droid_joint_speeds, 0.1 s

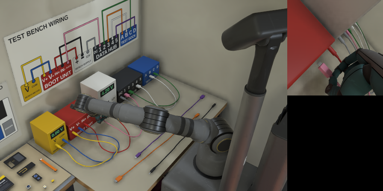R joints -53 62 -56 66 9 77 100, 552 93 34, 2 -4 -100, 4 -100 5, 0, tips 15 34 90, 16 45 91, 6 38 52. Torso joints 502. Base. Camera -225 847 995, 47 -64 -61, -80 -60 2

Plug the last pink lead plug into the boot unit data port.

[0.09, 0.06, 0.02, -0.15, 0.01, 0.05, 0.00, 1.00, 0.000, 0.000, 0.000, 0.000, 0.000, 0.000, 0.000, 0.000, 0.000, 0.000, 0.000, 0.000, 0.00]
